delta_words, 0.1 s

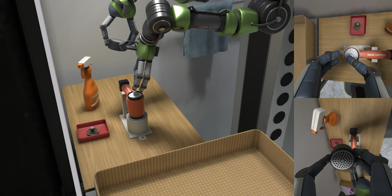R -118 392 1034, -21 96 -21, 92 26 29, 50, tips 0 -36 145, 12 30 146, -12 31 146. L -54 486 902, -27 93 -24, -24 17 96, 16, tips 0 17 145, 12 -16 147, -12 -17 147. Base. Camera 677, -2 51 86, 100 5 0

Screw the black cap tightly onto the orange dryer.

R right 28 down 26 near 41 tipaway 3 ccw 10 close 15t500535489i500472490m500472490 L right 36 up 7 near 49 tipaway 1 ccw 8 open 1t500501500i500500499m500500500 B500500500
